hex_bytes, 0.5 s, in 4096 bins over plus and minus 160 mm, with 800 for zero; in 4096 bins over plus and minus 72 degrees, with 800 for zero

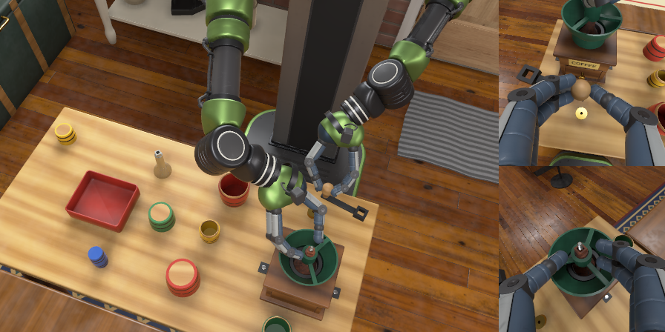R 125 803 314, 42 64 -64, -84 0 -55, 34, tips 0 -26 145, 12 25 147, -12 25 147. L 182 835 449, -19 64 -75, -97 0 25, 15, tips 0 16 144, 12 -15 146, -12 -16 146. Base. Camera 990, 2 86 51, 100 -3 0

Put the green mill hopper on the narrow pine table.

7AA7F988B800800800EB380081C8018007BC8008007BC8008007FE7FF800800800FFD800800800800800800800800800800800800
